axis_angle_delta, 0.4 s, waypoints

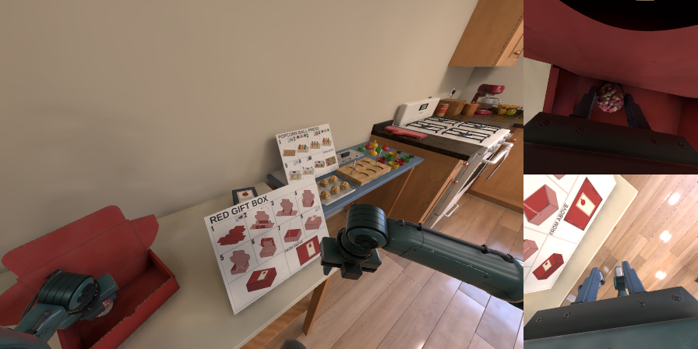R 396 -140 948, 17 -1 -99, -1 -100 1, 40. L 277 507 813, 19 35 -92, 88 -48 0, 48. Base. Camera 118 13 1394, 84 13 -52, 15 -99 0

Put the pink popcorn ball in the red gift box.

right position: 0.0 0.0 0.0
left position: 0.0 0.0 -0.5; rotation: 0.54 0.77 -0.32 0.3; gripper: 4.4
base: 0.0 0.0 0.0
